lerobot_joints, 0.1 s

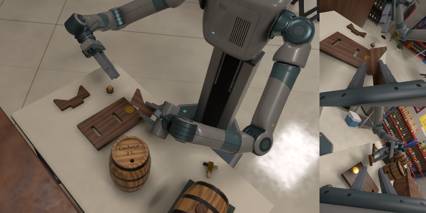R joints 19 48 1 107 -70 88 -102, 524 -284 187, 10 88 -46, 71 26 66, 40. L joints 42 13 -40 94 -91 84 -9, 537 -104 117, -27 -81 -52, -80 -11 59, 44. Torso joints 752. Base. Camera 1167 328 1101, -54 -32 -78, -59 80 8
{"right_j1.pos": 19.1, "right_j2.pos": 47.6, "right_j3.pos": 0.7, "right_j4.pos": 106.9, "right_j5.pos": -70.3, "right_j6.pos": 87.8, "right_j7.pos": -102.0, "right_grip.pos": 31, "left_j1.pos": 42.5, "left_j2.pos": 13.0, "left_j3.pos": -39.9, "left_j4.pos": 94.0, "left_j5.pos": -91.3, "left_j6.pos": 83.7, "left_j7.pos": -8.7, "left_grip.pos": 34, "t1.pos": 751.6, "forward.pos": 0.0, "left.pos": 0.0, "turn_left.pos": 0.0}

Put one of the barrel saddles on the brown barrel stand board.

{"right_j1.pos": 19.1, "right_j2.pos": 46.8, "right_j3.pos": 0.2, "right_j4.pos": 107.9, "right_j5.pos": -71.2, "right_j6.pos": 87.2, "right_j7.pos": -101.2, "right_grip.pos": 31, "left_j1.pos": 42.7, "left_j2.pos": 8.0, "left_j3.pos": -39.4, "left_j4.pos": 91.5, "left_j5.pos": -91.9, "left_j6.pos": 81.0, "left_j7.pos": 3.6, "left_grip.pos": 27, "t1.pos": 752.0, "forward.pos": 0.0, "left.pos": 0.1, "turn_left.pos": 0.0}
